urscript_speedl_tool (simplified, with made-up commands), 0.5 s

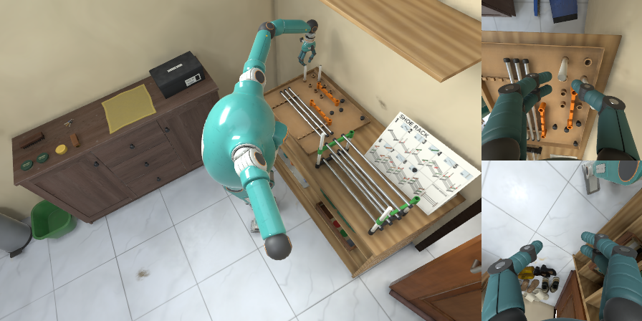R -16 1479 426, -1 100 2, 38 -2 93, 59, tips 0 -39 145, 12 37 146, -12 37 146. L 249 1226 1489, -7 100 -4, 89 8 45, 30, tips 0 24 145, 12 -23 147, -12 -23 147. Base. Camera 2115, -12 84 53, 99 14 0

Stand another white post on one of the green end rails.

right: speedl(in_tool([0.000, 0.000, 0.000, 0.00, 0.00, 0.00]), a=5)
right: rq_move(134)
right: set_thumb([0.000, 0.000, 0.000])
right: set_index([0.000, 0.000, 0.000])
right: set_middle([0.000, 0.000, 0.000])
left: speedl(in_tool([0.002, 0.001, -0.001, 0.01, -0.01, 0.00]), a=5)
left: rq_move(195)
left: set_thumb([0.000, 0.000, 0.000])
left: set_index([0.000, 0.000, 0.000])
left: set_middle([0.000, 0.000, 0.000])
set_base([0.000, 0.000, 0.000])
